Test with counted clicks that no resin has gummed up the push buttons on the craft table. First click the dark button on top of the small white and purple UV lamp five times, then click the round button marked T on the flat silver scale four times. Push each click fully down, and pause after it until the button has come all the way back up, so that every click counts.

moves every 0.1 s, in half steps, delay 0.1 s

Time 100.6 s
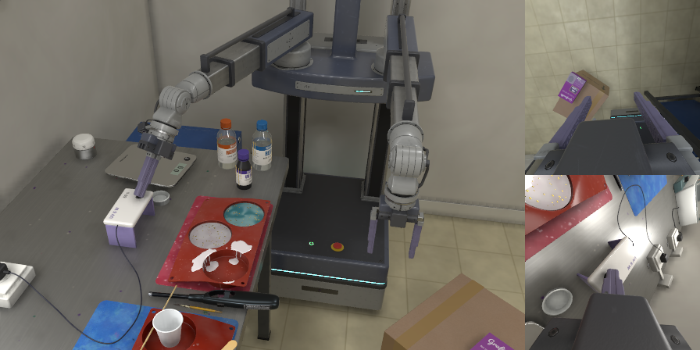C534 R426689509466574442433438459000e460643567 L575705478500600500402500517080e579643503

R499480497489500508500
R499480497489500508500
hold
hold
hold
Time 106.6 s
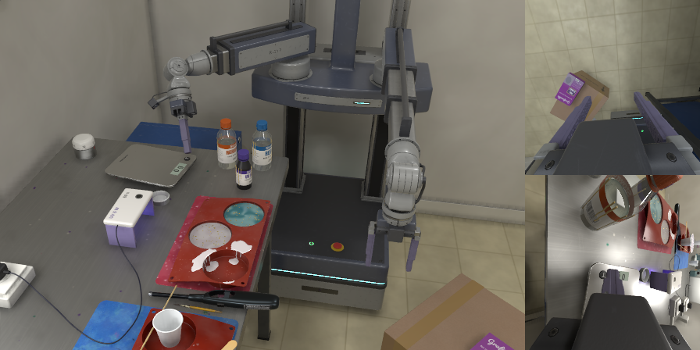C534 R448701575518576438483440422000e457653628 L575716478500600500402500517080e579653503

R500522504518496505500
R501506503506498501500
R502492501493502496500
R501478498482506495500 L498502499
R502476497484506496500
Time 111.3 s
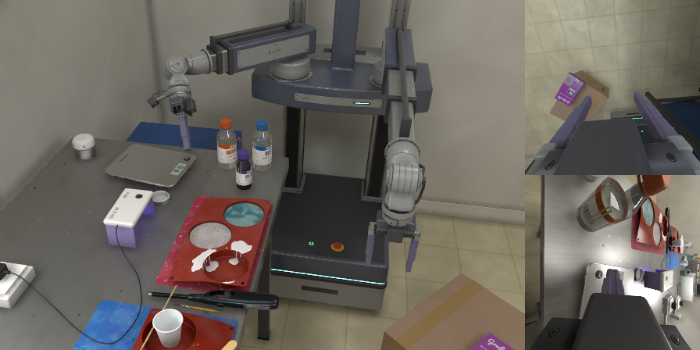C534 R447694576519564426479429433000e457653635 L575716478500600500402500517080e579653503

R493454521476500493540
R496478507489498499540
R500494500497498501540
R501498498500500500540
R502498501500500500540
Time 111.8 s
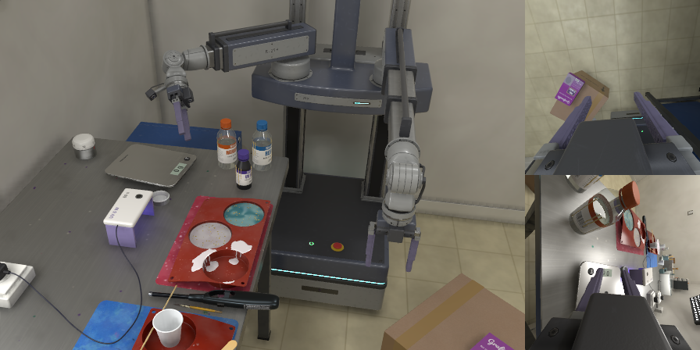C534 R446688579521555420477423441044e455653640 L575716478500600500402500517080e579653503

R502498501500500500537
hold
hold
hold
hold
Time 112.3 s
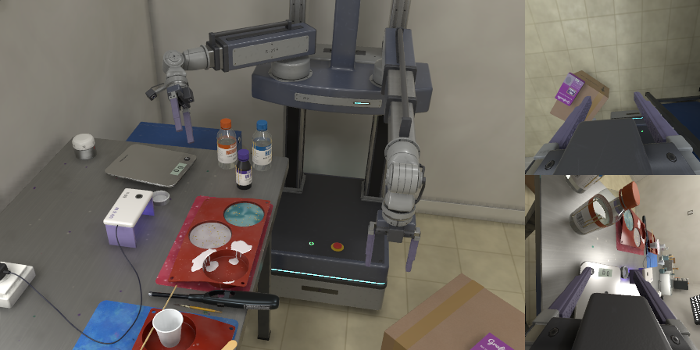C534 R446688579521555420477423441080e455653640 L575716478500600500402500517080e579653503

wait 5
R502494501 L500494500
R502482501e500484500 L500482500e500484500
R500464500e500468500 L500464500e500468500
R500448500e499456502 L502448501e500456500
R500438500e498450503 L502438501e502450501
R502436501e500452504 L502436501e500452500
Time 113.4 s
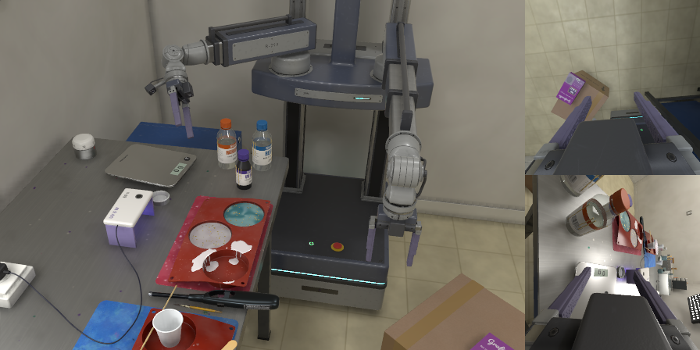C534 R446681579521555419477422441080e455645641 L575709478500600500402500517080e579645503

R502442501e499452502 L500438500e500452500
R502446501e500452500 L500440500e500452500
R500454500e499452497 L500448500e500452500
R500470500e500464496 L502464501e500464500
hold
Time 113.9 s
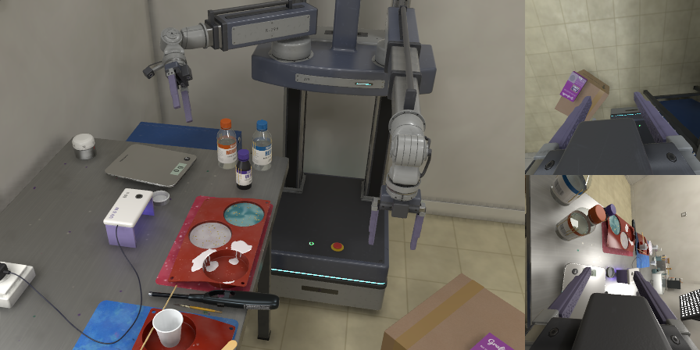C534 R446669579521555419477423441080e455633640 L575697478500600500402500517080e579633503

L500498500
L500500500
hold
hold
hold
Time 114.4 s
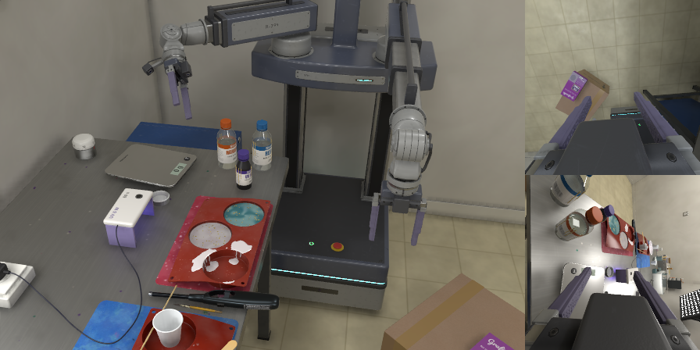C534 R446668579521555420477423441080e455633640 L575696478500600500402500517080e579633503

hold
hold
hold
hold
hold
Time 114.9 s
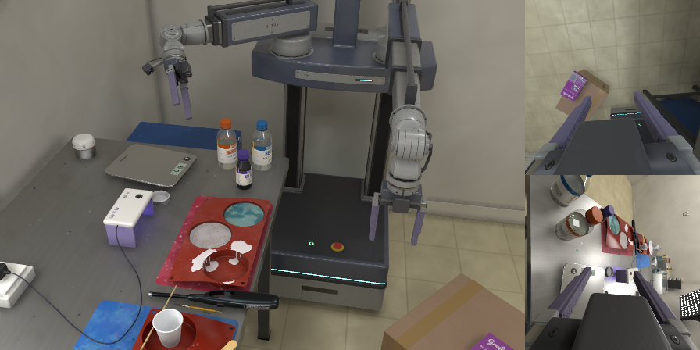C534 R446668579521555420477423441080e455633640 L575696478500600500402500517080e579633503

done
